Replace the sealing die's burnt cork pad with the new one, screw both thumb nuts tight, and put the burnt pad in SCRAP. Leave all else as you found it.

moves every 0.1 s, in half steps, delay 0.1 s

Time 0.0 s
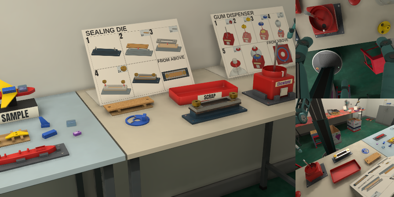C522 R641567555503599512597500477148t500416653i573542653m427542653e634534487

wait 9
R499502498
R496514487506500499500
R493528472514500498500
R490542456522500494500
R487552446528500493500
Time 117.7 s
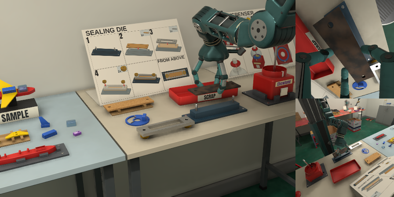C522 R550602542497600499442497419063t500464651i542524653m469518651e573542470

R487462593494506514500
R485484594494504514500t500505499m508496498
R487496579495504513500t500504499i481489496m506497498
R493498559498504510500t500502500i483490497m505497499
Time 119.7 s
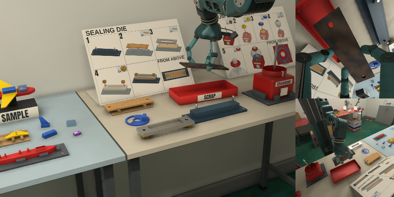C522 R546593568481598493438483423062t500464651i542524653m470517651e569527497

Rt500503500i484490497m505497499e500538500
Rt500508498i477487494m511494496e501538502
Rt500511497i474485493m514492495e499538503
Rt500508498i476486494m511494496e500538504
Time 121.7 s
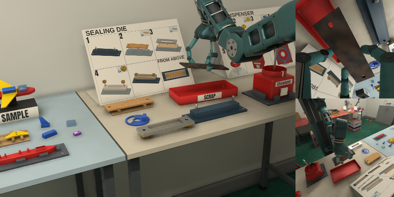C522 R546593568481598493438483423062t500464651i542524653m470517651e567562503

Rt500506498i477487494m509495497e499512507
Rt500503500i480489496m506497499e498510505
Rt500501500i483490496m503498499
Rt500501500i484491497m502499499e499506503
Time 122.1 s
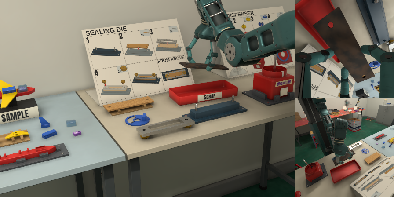C522 R546593568481598493438483423061t500465651i542524653m471517651e566565504

R500502500t500501500i486492498m501499500
Rt500500501
Rt500503500i483490497m505497499e501502502
Rt500503499m505497499
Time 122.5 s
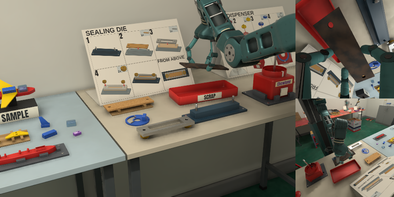C522 R546593568481598493438483423063t500464651i542524653m470518651e566566505

Rt500502499i485491497m503498499
Rt500499500i488493498m500500499
Ri489493498m499500500
R500502500i487493498m501500500
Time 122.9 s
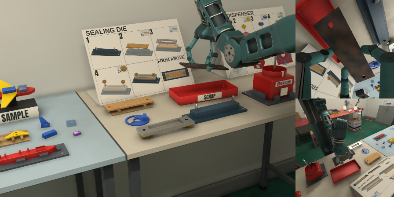C522 R546593568481598493438483423063t500464651i542524653m470517651e566566505

R497518512499500503500t500503499i484491497m505497499
R496538529498502505500t500505498i481489496m507496498
R495552540497504508500t500505499i482489496
R495558545497504508500t500503499i483490496m505497498
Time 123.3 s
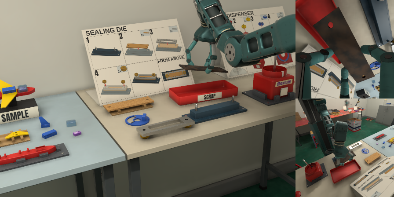C522 R545597571480598492438481424062t500464651i542524653m470517651e567565506

R495552536498502505500i483490497m504497499
R497540521500502504500i484491497m504498499
R498524510t500502500
Rt500503500i483490497m505497499
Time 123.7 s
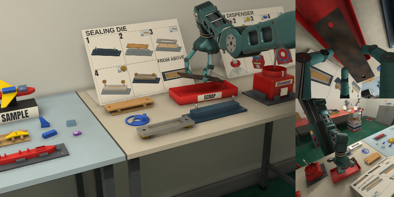C522 R544608578475596490438477425062t500464651i542524653m470517651e568560509

Ri482490496
Rt500503499i483490497
R499502498t500502499i485491497m503498499
R496520495499502498500t500500499i486492498m501499500
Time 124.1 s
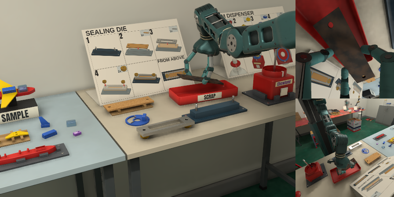C522 R544609579475596491438477425062t500464652i542524653m470517651e568560509

R491542495498502496500i487492498
R492550497t500502500i485491497m503498499
R496542500t500506499i480488495m508495497
R499526498t500510497i475485493m513492495
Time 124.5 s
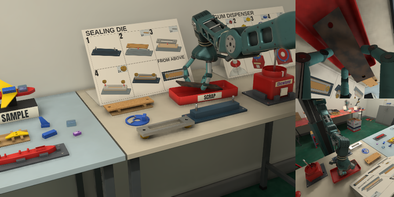C522 R543616578476597490437477426063t500463651i542524653m470518651e567561508

R500508500500502500500t500509498i476486494m511493496
Rt500506499i479488495m508495498
Rt500503500i481489496m505497499
Rt500502499i482490496m504498499
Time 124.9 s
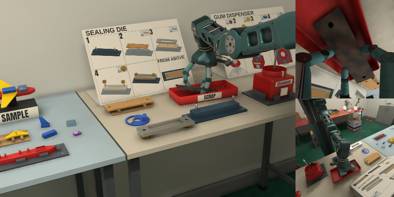C522 R543619578476597490436477427061t500465651i542524653m471517650e567561508

R500500500500498500500t500499500i486492498m501499500
Rt500493501i494496499m494503501
Rt500488501i500500499m489507501
Rt500488501m488507501
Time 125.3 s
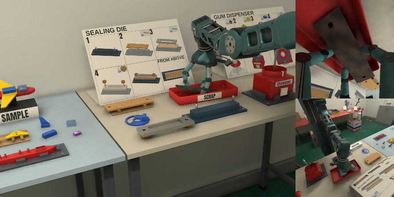C522 R543619578476597490437477426064t500462652i542524653m469518651e567561508

Rt500491501i501501500m490506501
R500498500t500497500m495503500
R500480500m499500500
R500460500t500501500
